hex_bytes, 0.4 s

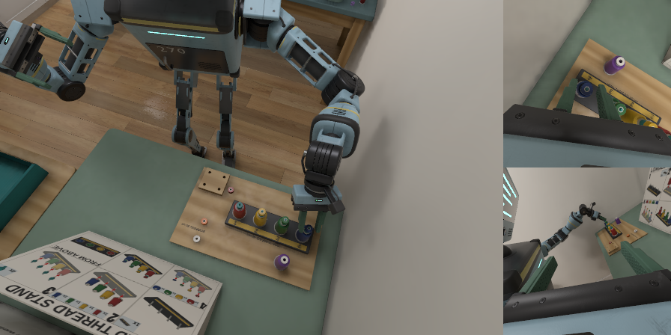R -459 464 522, 93 11 -34, -36 36 -86, 110. L 191 666 178, 0 85 -53, -100 0 -1, 34. Base. Camera 778, 5 88 47, 100 -6 0

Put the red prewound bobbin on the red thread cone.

80080080080080080000084F8117728067F17F2B13800800800
